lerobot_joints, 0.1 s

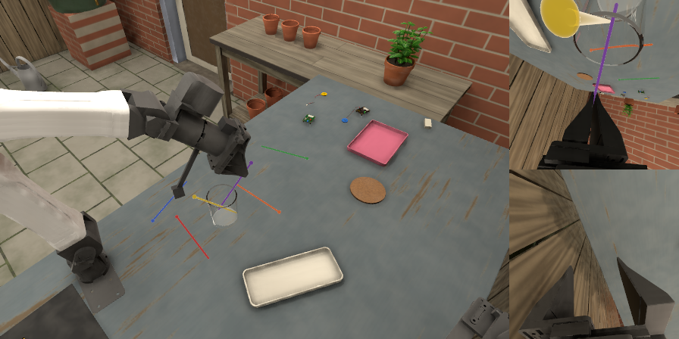R joints 0 26 73 82 90 1, 398 -296 940, -1 1 -100, 1 100 1, 75. L joints 10 -12 123 22 78 -4, 413 207 959, 68 -33 -66, 36 93 -9, 3. Camera 155 -178 1452, 42 55 -72, 78 -63 -3
{"right_j1.pos": 0.4, "right_j2.pos": 25.6, "right_j3.pos": 73.4, "right_j4.pos": 81.8, "right_j5.pos": 89.6, "right_j6.pos": 1.2, "right_grip.pos": 100, "left_j1.pos": 9.6, "left_j2.pos": -12.2, "left_j3.pos": 122.7, "left_j4.pos": 21.7, "left_j5.pos": 78.0, "left_j6.pos": -3.7, "left_grip.pos": 4}

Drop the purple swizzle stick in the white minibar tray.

{"right_j1.pos": 0.4, "right_j2.pos": 25.6, "right_j3.pos": 73.4, "right_j4.pos": 81.8, "right_j5.pos": 89.6, "right_j6.pos": 1.2, "right_grip.pos": 100, "left_j1.pos": 9.6, "left_j2.pos": -9.5, "left_j3.pos": 112.6, "left_j4.pos": 28.8, "left_j5.pos": 78.0, "left_j6.pos": -3.8, "left_grip.pos": 0}
